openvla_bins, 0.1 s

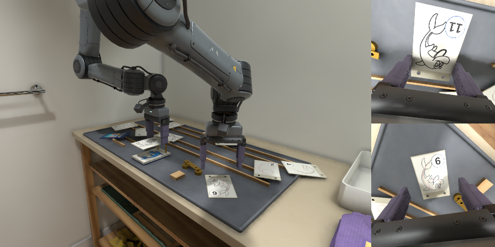R 102 117 643, -2 96 28, -100 -2 0, 94. L -110 55 855, -1 96 28, -70 -21 69, 79. Base. Camera 372, 1 -96 -28

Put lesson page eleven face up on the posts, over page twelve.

128 128 128 128 128 128 255 128 130 129 128 128 128 193 128 128 128
